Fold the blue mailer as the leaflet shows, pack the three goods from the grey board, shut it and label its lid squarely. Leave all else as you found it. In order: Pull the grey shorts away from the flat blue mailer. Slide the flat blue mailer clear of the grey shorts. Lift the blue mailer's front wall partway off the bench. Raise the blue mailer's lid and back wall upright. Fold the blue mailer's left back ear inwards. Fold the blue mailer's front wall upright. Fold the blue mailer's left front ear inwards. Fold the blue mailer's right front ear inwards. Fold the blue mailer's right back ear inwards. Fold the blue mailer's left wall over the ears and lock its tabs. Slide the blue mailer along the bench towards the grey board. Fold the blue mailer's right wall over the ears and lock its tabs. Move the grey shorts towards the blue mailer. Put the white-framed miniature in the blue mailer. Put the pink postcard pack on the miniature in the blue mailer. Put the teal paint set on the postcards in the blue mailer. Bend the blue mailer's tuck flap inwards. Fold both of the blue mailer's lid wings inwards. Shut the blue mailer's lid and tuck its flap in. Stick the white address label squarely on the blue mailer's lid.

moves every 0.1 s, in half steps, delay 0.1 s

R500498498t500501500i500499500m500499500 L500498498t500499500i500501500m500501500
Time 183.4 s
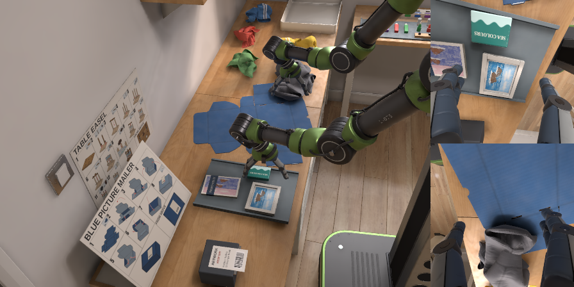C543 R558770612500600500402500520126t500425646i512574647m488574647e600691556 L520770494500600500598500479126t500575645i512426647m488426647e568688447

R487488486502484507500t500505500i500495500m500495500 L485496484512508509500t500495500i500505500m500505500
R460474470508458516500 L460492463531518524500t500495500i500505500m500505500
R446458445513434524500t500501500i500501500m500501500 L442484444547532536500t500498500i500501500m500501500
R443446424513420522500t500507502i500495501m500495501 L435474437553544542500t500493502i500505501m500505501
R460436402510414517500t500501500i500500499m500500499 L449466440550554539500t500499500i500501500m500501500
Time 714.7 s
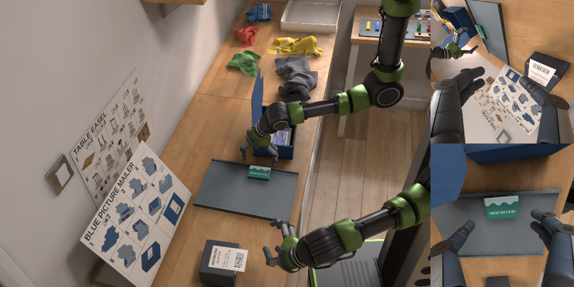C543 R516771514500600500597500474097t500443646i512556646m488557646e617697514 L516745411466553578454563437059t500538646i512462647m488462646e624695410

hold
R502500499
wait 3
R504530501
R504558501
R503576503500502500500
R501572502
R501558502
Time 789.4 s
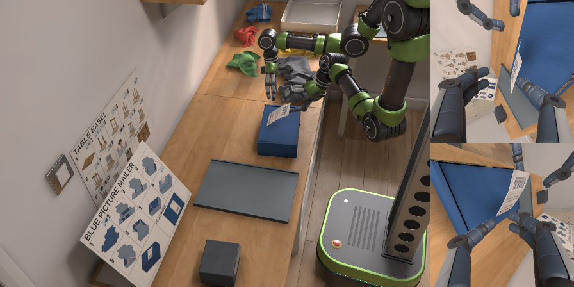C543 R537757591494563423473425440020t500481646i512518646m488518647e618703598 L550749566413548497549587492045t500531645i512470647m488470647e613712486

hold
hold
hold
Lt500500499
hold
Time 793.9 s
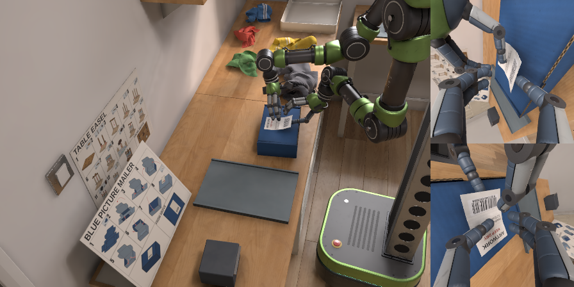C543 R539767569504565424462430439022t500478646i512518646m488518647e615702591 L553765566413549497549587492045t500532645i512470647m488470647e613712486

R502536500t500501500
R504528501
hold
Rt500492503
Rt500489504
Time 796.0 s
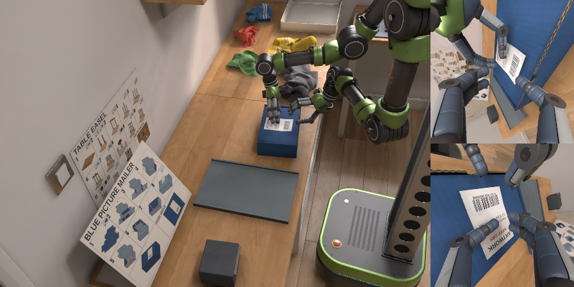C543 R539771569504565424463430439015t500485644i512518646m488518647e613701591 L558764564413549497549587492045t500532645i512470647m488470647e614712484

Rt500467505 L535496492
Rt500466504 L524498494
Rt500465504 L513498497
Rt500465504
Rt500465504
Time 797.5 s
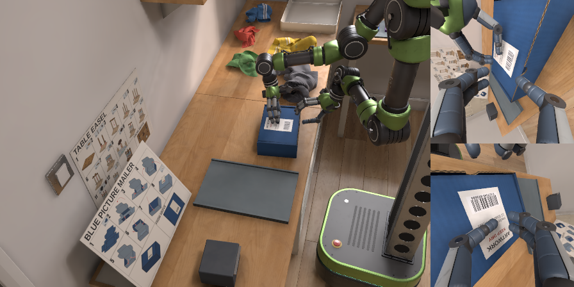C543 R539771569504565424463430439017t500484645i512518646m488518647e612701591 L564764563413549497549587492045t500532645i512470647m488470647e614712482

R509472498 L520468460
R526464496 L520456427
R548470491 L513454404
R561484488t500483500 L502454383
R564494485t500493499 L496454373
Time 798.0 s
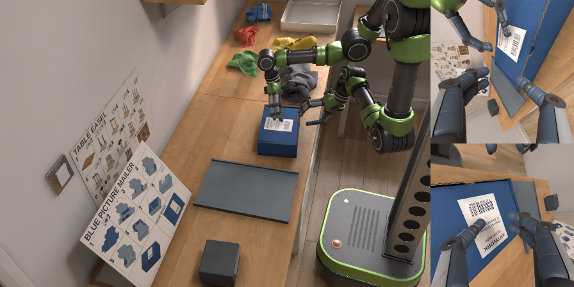C543 R542766568503565424462431439042t500459649i512518646m488518647e617703591 L566757552413550497550586492045t500532645i512470647m488470647e615711472

R546506489t500502499 L491454368
R527514492t500508500 L490458374
R511526497t500512499 L492470409
R504536499t500514499 L496484450
R502542500t500513498
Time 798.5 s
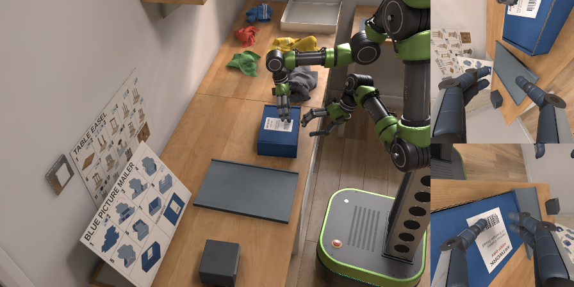C543 R549768566504565424462431439034t500467648i512518646m488518647e625707590 L564749528413550497550586492045t500532645i512470647m488470647e620704448

R502540500t500509499
R502530500t500505500 L502500500
Rt500499501
R501512496t500494503
Rt500490503
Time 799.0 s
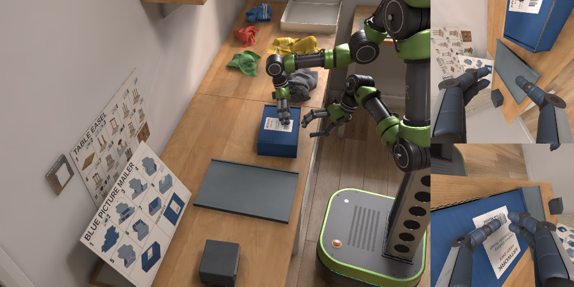C543 R549773567504565424462431439011t500489643i512518646m488518647e624706590 L564749528413549497549587492045t500532645i512470647m488470647e621703446

Rt500488504
Rt500486504
Rt500484505
Rt500483505
Rt500482505
Rt500480505
Rt500479506
Rt500478506
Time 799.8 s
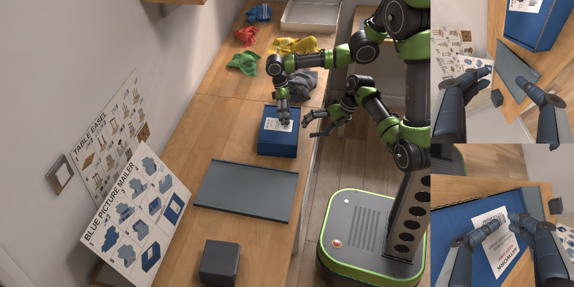C543 R549772567504565424462431439014t500487643i512518646m488518647e624706590 L564749527413549497549587492045t500532645i512470647m488470647e621703446

Rt500477506 L500500500
Rt500476505
Rt500476505
Rt500475505 L500500500
Rt500474505
Rt500473505
Rt500472505
R504500499t500463503i500508500m500508500
R504476499t500455500i500513500m500513500
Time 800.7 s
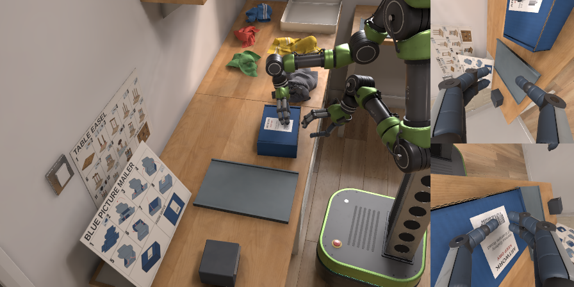C543 R548772566504565424463430439016t500485644i512518646m488518647e624706590 L564749527413549497549587492045t500532645i512470647m488470647e621703446

R510454511500500502500t500455500m500511500
R520442528501500506500t500462499
R532438553499500512500
R543436577500500518500t500487498
R551434593501500523500t500513501
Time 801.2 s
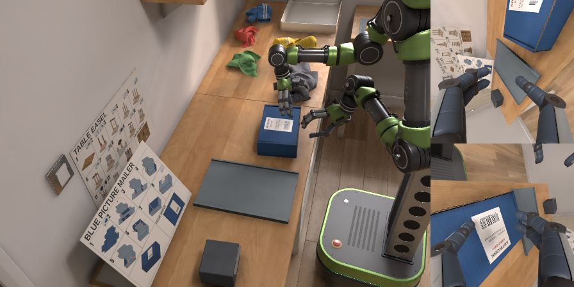C543 R551762571501565424465429439072t500441645i512530647m488530647e628708590 L564749527413549497549587492045t500532645i512470647m488470647e621703446

R558436601500500527500t500525501
R557438603500500527500t500524501
R557440605500500527500
R547450586501500521500t500507500
R532468555
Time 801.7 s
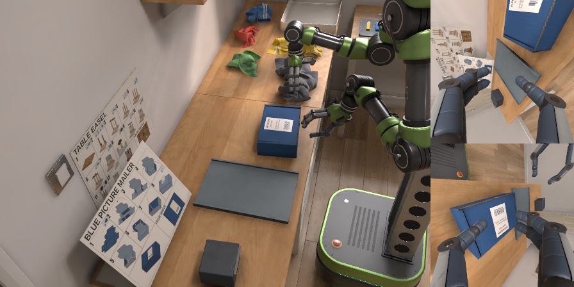C543 R561749592488564424478424439047t500466646i512530647m488530647e642711592 L564749527413549497549587492045t500532645i512470647m488470647e621703446

R515486524501500506500
hold
hold
hold
hold
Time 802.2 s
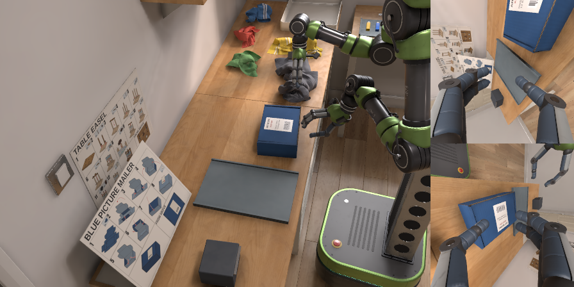C543 R564746597486564424481423439045t500468646i512530647m488530647e645711592 L564749527413549497549587492045t500532645i512470647m488470647e621703446

hold
hold
hold
R502498499
hold
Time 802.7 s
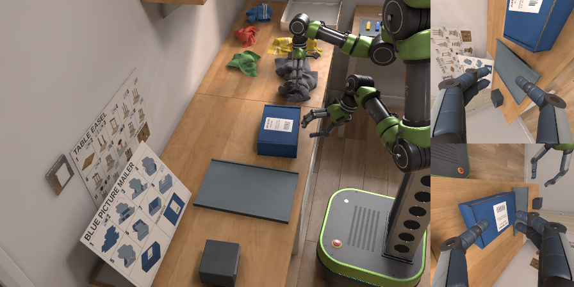C543 R564746597486564424481423439045t500468646i512530647m488530647e645711592 L564749527413549497549587492045t500532645i512470647m488470647e621703446

hold
hold
hold
hold
hold
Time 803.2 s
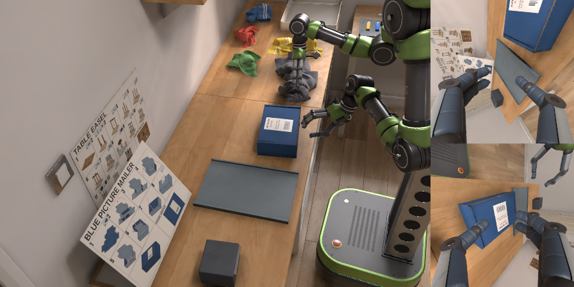C543 R564746597486564424481423439045t500468646i512530647m488530647e645711592 L564749527413549497549587492045t500532645i512470647m488470647e621703446

done
